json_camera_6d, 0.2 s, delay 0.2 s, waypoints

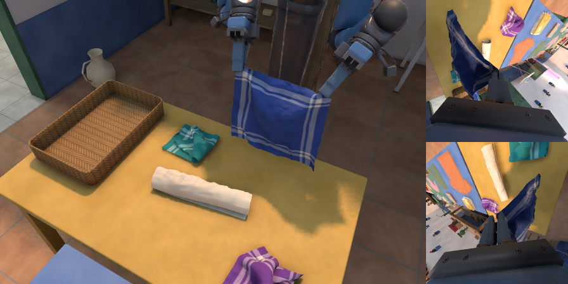R 70 -203 873, -8 99 6, 40 -3 91, 9. L 279 -125 791, -62 77 17, -20 5 -98, 2. Base. Camera 810, 2 -69 -72
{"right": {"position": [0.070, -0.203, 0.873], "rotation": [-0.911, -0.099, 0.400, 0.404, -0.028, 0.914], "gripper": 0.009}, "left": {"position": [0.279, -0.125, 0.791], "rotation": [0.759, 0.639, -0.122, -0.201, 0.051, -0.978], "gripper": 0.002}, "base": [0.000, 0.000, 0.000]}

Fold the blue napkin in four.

{"right": {"position": [0.069, -0.210, 0.872], "rotation": [-0.927, -0.128, 0.352, 0.360, -0.040, 0.932], "gripper": 0.005}, "left": {"position": [0.280, -0.124, 0.795], "rotation": [0.727, 0.648, -0.228, -0.334, 0.044, -0.942], "gripper": 0.000}, "base": [0.000, 0.000, 0.000]}
